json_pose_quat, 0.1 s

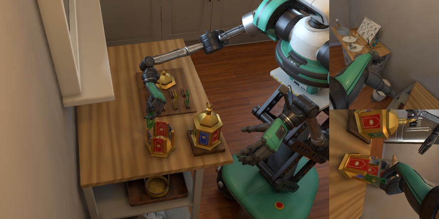R 629 -231 171, 66 32 -68, -45 89 -1, 0, tips 15 39 124, 24 53 125, 6 52 126, -10 42 56, -22 41 51. L 534 217 392, 59 -56 -58, -70 -71 -3, 96, tips 15 12 123, 21 -106 124, 4 -106 125, -13 -107 122, -28 -104 102. Base. Camera 1137 772 1298, -36 -62 -70, -86 50 -1
{"right": {"position": [0.629, -0.231, 0.171], "rotation": [0.390, -0.213, 0.892, 0.087], "gripper": 0.000, "thumb": [0.015, 0.039, 0.124], "index": [0.024, 0.053, 0.125], "middle": [0.006, 0.052, 0.126], "ring": [-0.010, 0.042, 0.056], "little": [-0.022, 0.041, 0.051]}, "left": {"position": [0.534, 0.217, 0.392], "rotation": [0.163, 0.819, -0.344, 0.429], "gripper": 0.096, "thumb": [0.015, 0.012, 0.123], "index": [0.021, -0.106, 0.124], "middle": [0.004, -0.106, 0.125], "ring": [-0.013, -0.107, 0.122], "little": [-0.028, -0.104, 0.102]}, "base": [0.000, 0.000, 0.000]}

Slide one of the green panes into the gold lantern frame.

{"right": {"position": [0.628, -0.231, 0.168], "rotation": [0.397, -0.212, 0.888, 0.090], "thumb": [0.016, 0.049, 0.120], "index": [0.022, 0.047, 0.123], "middle": [0.006, 0.046, 0.123], "little": [-0.021, 0.041, 0.052]}}
